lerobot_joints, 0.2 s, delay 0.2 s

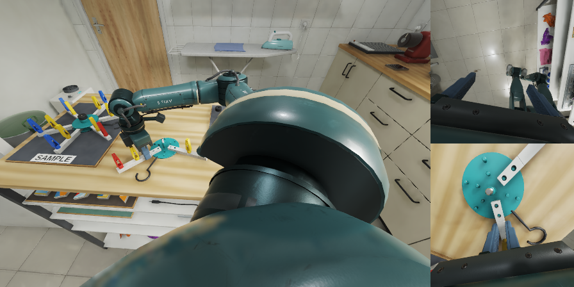R joints 67 60 -73 101 -102 88 153, 456 -316 18, 1 0 -100, -91 40 -1, 15. L joints 127 85 -111 136 -77 99 -129, 292 320 165, 0 0 -100, 0 -100 0, 110. Torso joints 406. Base. Head -65 45. Camera 64 -73 457, 30 -64 -70, -90 -43 0
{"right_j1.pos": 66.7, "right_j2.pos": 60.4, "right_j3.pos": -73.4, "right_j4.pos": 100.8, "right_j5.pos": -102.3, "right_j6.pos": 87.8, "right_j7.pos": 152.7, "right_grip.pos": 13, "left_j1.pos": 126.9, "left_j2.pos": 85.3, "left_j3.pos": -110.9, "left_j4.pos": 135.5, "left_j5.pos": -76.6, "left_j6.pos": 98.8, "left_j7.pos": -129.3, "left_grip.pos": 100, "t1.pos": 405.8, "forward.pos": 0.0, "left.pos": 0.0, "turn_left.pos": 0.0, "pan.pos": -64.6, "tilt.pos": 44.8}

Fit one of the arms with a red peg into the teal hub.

{"right_j1.pos": 66.5, "right_j2.pos": 60.5, "right_j3.pos": -73.3, "right_j4.pos": 100.6, "right_j5.pos": -102.0, "right_j6.pos": 87.5, "right_j7.pos": 152.4, "right_grip.pos": 25, "left_j1.pos": 126.9, "left_j2.pos": 85.4, "left_j3.pos": -110.9, "left_j4.pos": 135.5, "left_j5.pos": -76.6, "left_j6.pos": 98.8, "left_j7.pos": -129.3, "left_grip.pos": 100, "t1.pos": 405.6, "forward.pos": 0.0, "left.pos": 0.0, "turn_left.pos": 0.0, "pan.pos": -64.6, "tilt.pos": 44.8}
